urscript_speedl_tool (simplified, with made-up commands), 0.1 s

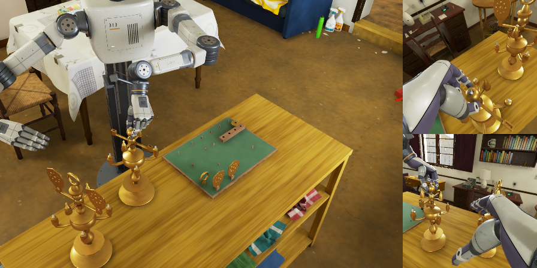R -533 978 1047, 65 72 24, 70 -44 -56, 96, tips 15 -12 123, 21 106 124, 4 106 125, -13 107 122, -28 104 102. L -215 985 1109, -34 93 -15, -48 -3 88, 17, tips 15 -23 124, 15 -66 126, 7 -45 63, -10 -43 56, -22 -42 51. Base. Camera 2156, 3 66 75, 100 -4 0

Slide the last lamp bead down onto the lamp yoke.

right: speedl(in_tool([0.000, 0.000, 0.000, 0.00, 0.00, 0.00]), a=5)
right: rq_move(0)
right: set_thumb([0.000, 0.000, 0.000])
right: set_index([0.000, 0.000, 0.000])
right: set_middle([0.000, 0.000, 0.000])
right: set_ring([0.000, 0.000, 0.000])
right: set_little([0.000, 0.000, 0.000])
left: speedl(in_tool([-0.010, -0.003, 0.033, 0.00, 0.00, 0.00]), a=5)
left: rq_move(250)
left: set_thumb([0.000, 0.000, 0.000])
left: set_index([0.000, 0.000, 0.000])
left: set_middle([0.000, 0.000, 0.000])
left: set_ring([0.000, 0.000, 0.000])
left: set_little([0.000, 0.000, 0.000])
set_base([0.000, 0.000, 0.00])
